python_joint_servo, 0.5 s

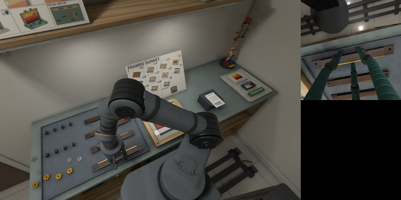R joints 58 -119 51 110 -6 22 25, 315 179 21, 0 0 -100, -51 86 0, 58. Torso joints 755. Base. Head -26 50. Camera 9 136 824, 58 -28 -77, -43 -90 0
arm.servo_j([1.016, -2.083, 0.894, 1.911, -0.098, 0.387, 0.434])
arm.gripper.move(0.058)
torso.move(0.755)
base.move(0.000, 0.000, 0.000)
head.move(-0.447, 0.879)

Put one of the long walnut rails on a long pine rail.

arm.servo_j([1.017, -2.083, 0.893, 1.913, -0.098, 0.386, 0.434])
arm.gripper.move(0.039)
head.move(-0.445, 0.879)
